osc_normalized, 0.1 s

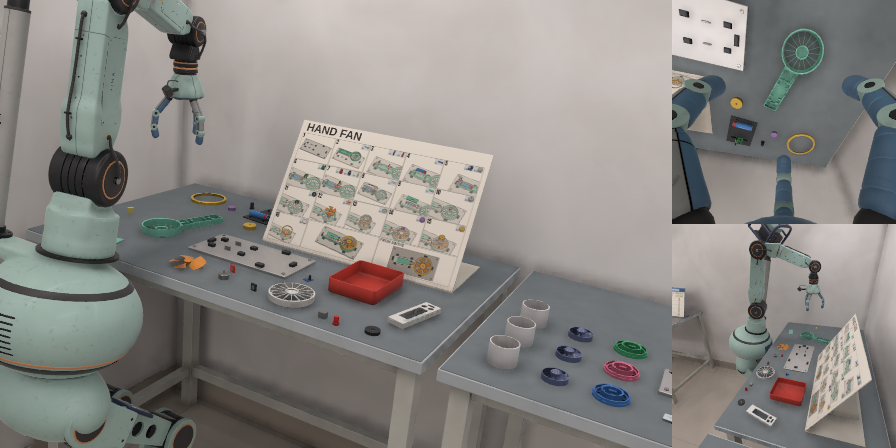R 334 70 260, 0 0 -100, 29 96 0, 118, tips 0 -67 146, 58 33 147, -58 33 147. Base. Camera -1092 -1137 646, 84 44 -30, 49 -87 9

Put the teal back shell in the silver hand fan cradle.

[-0.013, 0.011, -0.057, 0.000, 0.001, -0.122, -0.57, 0.000, -0.035, 0.005, -0.023, -0.012, 0.005, 0.023, -0.012, 0.005, 0.000, 0.000, 0.000]
